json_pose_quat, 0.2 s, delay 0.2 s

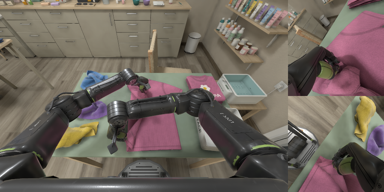R 262 90 42, -1 -46 -89, 1 89 -46, 0, tips 16 46 121, 21 59 125, 4 59 125, -12 53 122, -28 56 109. L 582 4 20, 0 0 -100, -83 55 0, 0, tips 15 -47 120, 21 -60 124, 4 -57 123, -12 -56 122, -28 -58 110. Base. Head 0 52. Camera 99 1 581, 61 0 -79, 0 -100 0
{"right": {"position": [0.262, 0.090, 0.042], "rotation": [0.001, -0.006, -0.972, 0.236], "gripper": 0.000, "thumb": [0.016, 0.046, 0.121], "index": [0.021, 0.059, 0.125], "middle": [0.004, 0.059, 0.125], "ring": [-0.012, 0.053, 0.122], "little": [-0.028, 0.056, 0.109]}, "left": {"position": [0.582, 0.004, 0.020], "rotation": [0.001, 0.472, -0.882, 0.000], "gripper": 0.000, "thumb": [0.015, -0.047, 0.120], "index": [0.021, -0.060, 0.124], "middle": [0.004, -0.057, 0.123], "ring": [-0.012, -0.056, 0.122], "little": [-0.028, -0.058, 0.110]}, "base": [0.000, 0.000, 0.000], "head": [-0.001, 0.906]}

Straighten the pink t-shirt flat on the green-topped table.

{"right": {"position": [0.261, 0.091, 0.044], "rotation": [0.002, -0.006, -0.972, 0.234], "thumb": [0.019, 0.067, 0.109], "index": [0.020, 0.040, 0.117], "middle": [0.004, 0.051, 0.121]}, "left": {"position": [0.582, 0.004, 0.025], "rotation": [0.002, 0.472, -0.882, 0.002], "thumb": [0.018, -0.067, 0.110], "index": [0.020, -0.042, 0.118], "middle": [0.004, -0.049, 0.121], "ring": [-0.012, -0.054, 0.122], "little": [-0.028, -0.056, 0.110]}}
